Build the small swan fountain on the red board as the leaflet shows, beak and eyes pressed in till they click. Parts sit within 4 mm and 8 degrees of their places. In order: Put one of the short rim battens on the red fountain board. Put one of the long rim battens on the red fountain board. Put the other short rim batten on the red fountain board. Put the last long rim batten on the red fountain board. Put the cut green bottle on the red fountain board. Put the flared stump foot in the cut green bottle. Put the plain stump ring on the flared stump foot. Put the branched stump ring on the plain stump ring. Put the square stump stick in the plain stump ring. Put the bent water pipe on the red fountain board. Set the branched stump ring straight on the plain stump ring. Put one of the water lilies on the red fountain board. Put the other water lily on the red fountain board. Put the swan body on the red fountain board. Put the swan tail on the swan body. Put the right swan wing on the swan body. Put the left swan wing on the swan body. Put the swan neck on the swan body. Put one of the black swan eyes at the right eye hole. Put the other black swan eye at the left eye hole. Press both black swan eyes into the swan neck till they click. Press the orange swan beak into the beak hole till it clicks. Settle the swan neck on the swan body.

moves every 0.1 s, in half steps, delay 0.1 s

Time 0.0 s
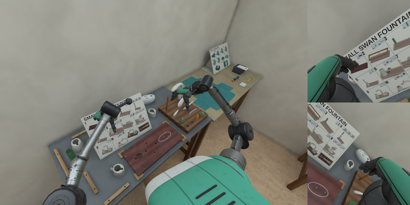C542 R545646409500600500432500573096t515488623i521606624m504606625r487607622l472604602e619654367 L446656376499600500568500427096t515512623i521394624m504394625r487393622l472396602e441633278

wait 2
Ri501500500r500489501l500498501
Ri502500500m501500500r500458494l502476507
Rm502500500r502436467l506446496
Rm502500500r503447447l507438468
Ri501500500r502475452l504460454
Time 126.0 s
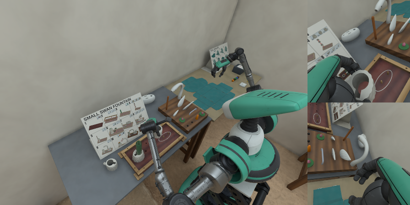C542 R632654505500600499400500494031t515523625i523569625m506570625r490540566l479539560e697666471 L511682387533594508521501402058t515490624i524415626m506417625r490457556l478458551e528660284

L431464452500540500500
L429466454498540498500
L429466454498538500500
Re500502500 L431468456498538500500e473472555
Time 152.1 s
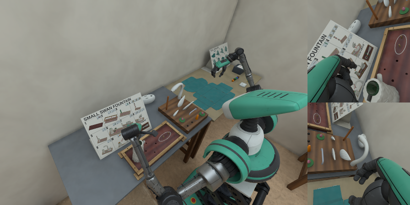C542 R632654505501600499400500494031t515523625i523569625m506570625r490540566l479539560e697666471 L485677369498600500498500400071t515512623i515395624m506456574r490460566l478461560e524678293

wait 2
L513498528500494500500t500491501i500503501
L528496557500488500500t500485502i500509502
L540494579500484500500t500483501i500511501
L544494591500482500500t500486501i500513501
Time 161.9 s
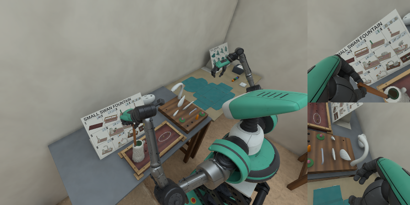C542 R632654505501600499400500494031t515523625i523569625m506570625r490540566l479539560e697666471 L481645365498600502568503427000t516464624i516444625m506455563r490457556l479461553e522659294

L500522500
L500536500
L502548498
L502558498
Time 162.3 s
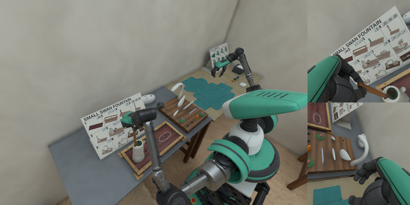C542 R632654505501600499400500494031t515523625i523569625m506570625r490540566l479539560e697666471 L481651365498600502568503427000t516464624i516444625m506455563r490457556l479461553e525659289

L500562500
L500562500500500500500
L500562500
L500562500
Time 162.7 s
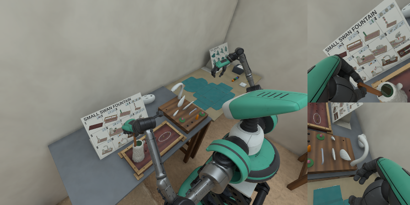C542 R632654505501600499400500494031t515523625i523569625m506570625r490540566l479539560e697666471 L481664365498600502568503427000t516464624i516444625m506455563r490457556l479461553e531658280

L502560500
L502552500500500502500
L500544498
L500536500
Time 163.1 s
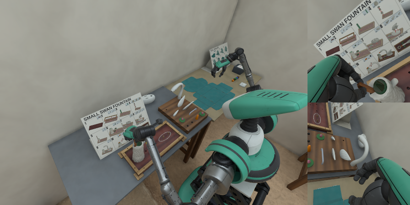C542 R632654505501600499400500494031t515523625i523569625m506570625r490540566l479539560e697666471 L481677365498600501568503427000t516464624i516444625m506455563r490457556l479461553e536656275

L500530500
L500522500
L500516498
L500514498
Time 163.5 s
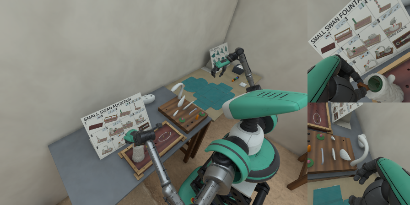C542 R632654505501600499400500494031t515523625i523569625m506570625r490540566l479539560e697666471 L481684365497600502568503427000t516464624i516444625m506455563r490457556l479461553e538655273

L498514498
hold
hold
hold
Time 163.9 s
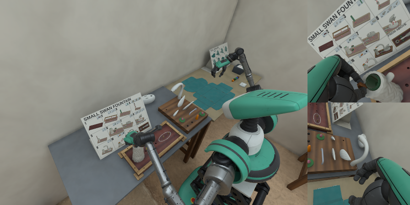C542 R632654505501600499400500494031t515523625i523569625m506570625r490540566l479539560e697666471 L481687365497600501568503427000t516464624i516444625m506455563r490457556l479461553e539654273

hold
R470508505500510500500t500504500i500497500m500497500 Lt502490497i502510497l500501501
R440518510500520500500t500506500i500495500m500495500 Lt501497499i501503499
R428524510500524500500m500495500 Lt500501500i500499500l500499500
R434522508502522500500t500504499i500498500m500499500 Lt500501500l500499500
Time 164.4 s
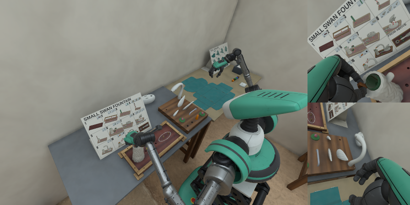C542 R626656506501600499400501501026t515526625i523567626m506568625r490540566l479539560e694667472 L481686365497600502568503427000t516464624i516444626m506455563r490457556l479462554e539654273

R460512505502514500500t500508498i500496499m500497499r500501498l500500498 Lt500502500i499498500
Rt499500500i500499500m500499500r500501500l501500500 L502494500t500502500i500498500
R500498500t500499500 L502472500t500506500i499493500m500500502r500501501l501500501
Rr500500501l500500501 L502450498t499506500i499493500m500501505r500500503l501500503
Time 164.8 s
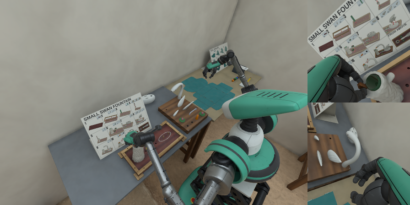C542 R616659507501600499401501512016t515533624i523563625m506564625r490541565l478539559e690668474 L481686365497600502568503427003t516467624i516442626m506455563r490457556l478461553e539654273

Rt500498500 L504440500m500501504r500501505l500500504
L506434504500502498500m500501507r500503505
L518428514500506498500r500502505l500500503
L533424525498512500500m500500505r500501504
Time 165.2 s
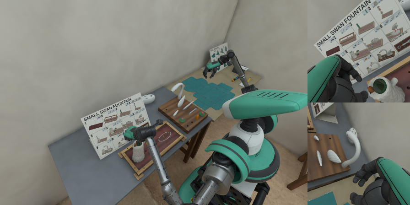C542 R616659507501600500401501512020t515529624i523564625m506564625r490541566l478539560e690668474 L482674365497600502568503427011t515472624i515435626m506456568r490458561l478461557e536656276

L545422535498516500500
L551422541498518498500m500500502r500500502l501500501e446518567
L553424543498520498500r500500502e448506575
L553426543498520498500
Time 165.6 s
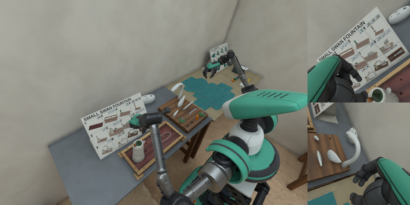C542 R616659507501600500401501512020t515529624i523564625m506564625r490541566l478539560e690668474 L491657372498600501559502420012t515472624i515434626m507457573r490459565l479461559e526660287

L547436537498516498500
L537448529500514498500
L520470515m500500501
L508490504
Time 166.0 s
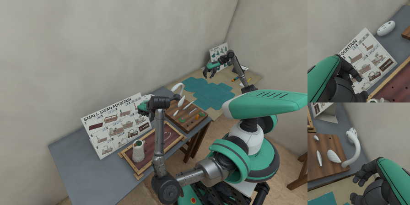C542 R616659508501600500401501512020t515529624i523564625m506564625r490541566l478539560e690669474 L501643380499600500549501413012t515472624i515434626m507457574r490460566l479461560e518658302

hold
hold
hold
hold
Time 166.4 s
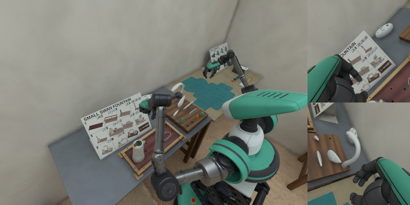C542 R616659507501600500401501512020t515529624i523564625m506564625r490541566l478539560e690669474 L502642380499600501548501412012t515472624i515434626m507457574r490460566l479461560e518658304

B499502500
B496509500
B493519500
B489528500
B486536500
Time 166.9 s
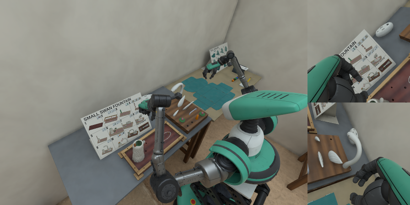C542 R615660505501600499401501512020t515529624i523564625m506564625r490541566l478539560e688669470 L501642378499600500548501412012t515472624i515434626m507457574r490460566l479461560e516658300

B484542500
B483545500
B482546500
B483545499
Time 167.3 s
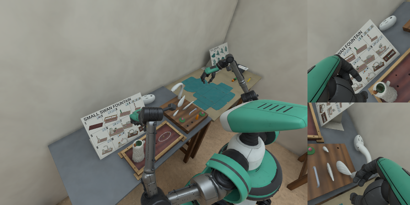C542 R607659486501600500401501512020t515529624i523564625m506564625r490541566l478539560e680669453 L492642359499600501548501412012t515472624i515434626m507457574r490460566l479461560e508658283

B484542499
B486537500
B489529500
B492520500
